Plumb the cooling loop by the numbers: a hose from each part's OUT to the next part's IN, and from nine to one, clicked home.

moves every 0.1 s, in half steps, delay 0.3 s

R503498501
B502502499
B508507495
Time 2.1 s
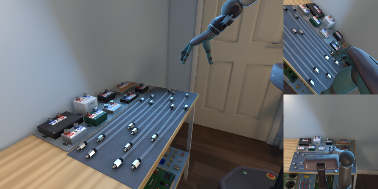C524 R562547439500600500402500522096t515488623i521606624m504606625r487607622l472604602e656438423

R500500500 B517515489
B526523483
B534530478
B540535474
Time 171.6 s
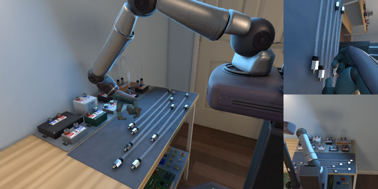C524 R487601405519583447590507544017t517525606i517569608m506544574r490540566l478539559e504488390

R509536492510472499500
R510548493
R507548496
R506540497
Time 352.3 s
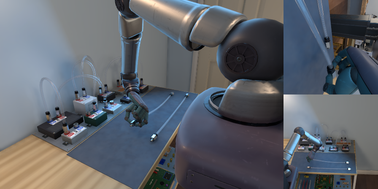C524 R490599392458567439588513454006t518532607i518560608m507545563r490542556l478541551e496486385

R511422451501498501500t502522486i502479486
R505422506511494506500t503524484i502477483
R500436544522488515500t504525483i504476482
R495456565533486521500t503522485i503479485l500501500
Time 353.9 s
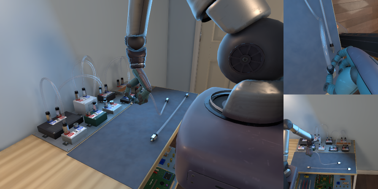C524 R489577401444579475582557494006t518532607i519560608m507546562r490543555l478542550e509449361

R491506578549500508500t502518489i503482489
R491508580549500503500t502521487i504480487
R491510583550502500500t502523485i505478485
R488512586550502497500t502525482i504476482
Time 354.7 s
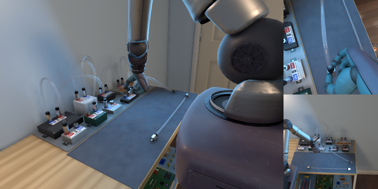C524 R485579430437576519577556529006t519532607i518561608m507545563r490543556l478542551e504452361

R485524594545502477500
R482526597543500473500
R480530596540500470500
R477536596538498467500
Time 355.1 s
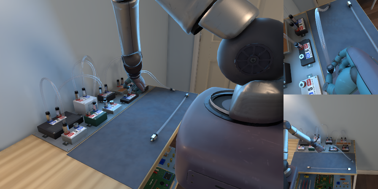C524 R483582447444572540581541542005t519532607i518561608m507545563r490543556l478542551e488465358

R476542591532498467500
R479548577523496475500
R483548558513498485500
R492534532507500493500
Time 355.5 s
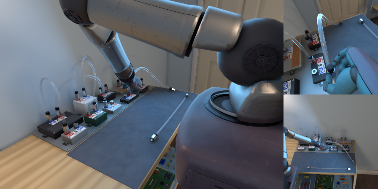C524 R480587464455570556586516549005t519532607i518561608m507545563r490543556l478542551e470495350

R498518516t501522485i505479486m500501499
Rt500518488i504482489m500501498r500501499l500501499
Rt500513491i503486492r500501498
Rt499511492i502488493r500500499
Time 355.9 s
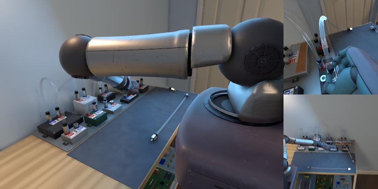C524 R477595475462568563586500551005t519532607i518561608m507545563r490543556l478542551e467522349

R501498501i502488493m500500501l501500500
R494502511500500497500
R488508522500500492500
R482512531500500489500
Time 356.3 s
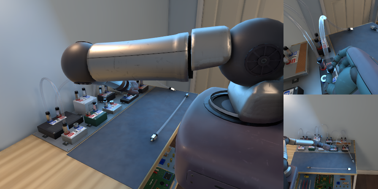C524 R477596476463568563586500551006t519532607i518561608m507546561r490544554l477543550e467524348

R485514531502500487500
R487512524
R494510514
R498506507
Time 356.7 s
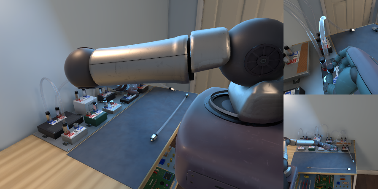C524 R475597479465569563586497551006t518532607i518561608m507546562r490544555l478542550e468529350

hold
hold
hold
R499500499
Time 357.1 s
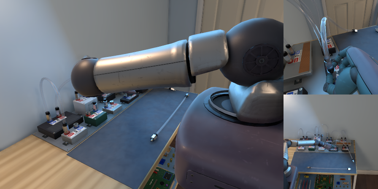C524 R474599482468570564586493551006t518532607i518561608m507546562r490544555l478542550e469534352

R499502499
R499508499
R500512500
R501512499
hold
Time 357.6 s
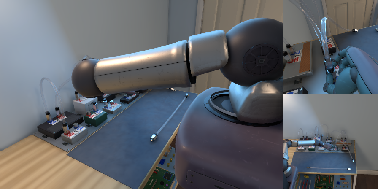C524 R473600482468570564586493551006t518532607i518561608m507546562r490544555l478542550e469535352

hold
Rt500514492i503485491r500500501l500499501
Rt501517490i504483489
Rt501520487i504479486
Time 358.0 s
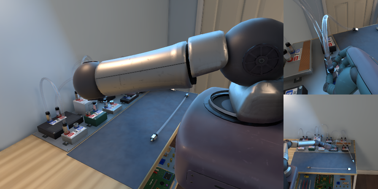C524 R473601483468570564586493551006t518532606i518561608m507546562r490544555l478542550e470537352

R503506500t502523485i504478484
R501512501t502525483i506476482
R501516501
R501520501499500499500
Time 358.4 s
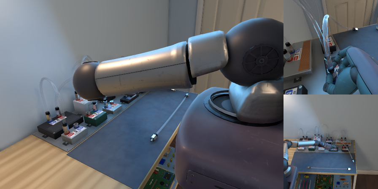C524 R473601482468570564586493551006t518532606i518561608m507546562r490543556l478541551e470537352

R500518500
hold
R500512500500500500500
hold
